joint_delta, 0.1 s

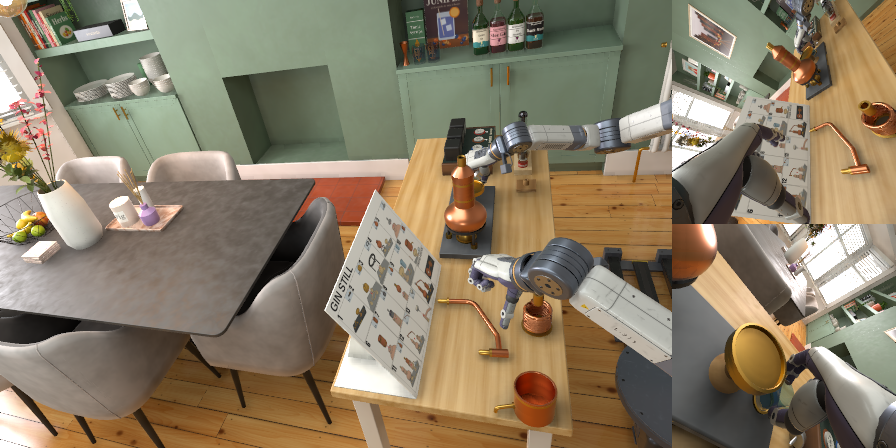R joints 40 39 -34 97 17 -76 27, 657 -317 66, 15 -28 -95, 99 -1 16, 38, tips 15 19 124, 24 71 125, 6 73 125, -10 43 56, -22 42 51. L joints 48 64 -27 101 90 -69 -41, 575 332 215, 34 3 -94, -47 87 -14, 96, tips 15 10 124, 23 -104 125, 6 -104 125, -10 -40 66, -21 -39 59. Torso joints 564. Base. Camera 542 976 899, 36 -74 -58, -93 -29 -21

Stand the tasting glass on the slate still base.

R508500502507505486497514t500492500i500510500m500509500r500498502l500499502 L467548495559442559617500t500500500i500500500r500500500l500500500 B500500500
